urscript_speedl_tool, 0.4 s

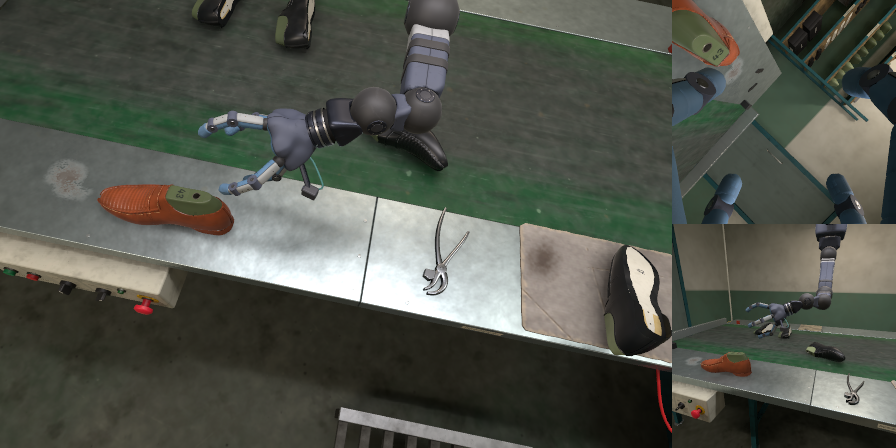R -129 555 391, -91 40 -11, -41 -91 8, 113, tips 0 -64 146, 64 0 147, 0 64 147, -64 0 147. Base. Camera 1551, 8 89 44, 100 -9 0

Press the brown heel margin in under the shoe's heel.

speedl(in_tool([-0.011, -0.086, 0.038, 0.00, 0.00, 0.00]), a=5)
rq_move(63)
set_thumb([0.000, 0.000, 0.000])
set_index([0.000, 0.000, 0.000])
set_middle([0.000, 0.000, 0.000])
set_ring([0.000, 0.000, 0.000])
set_base([0.000, 0.000, 0.000])
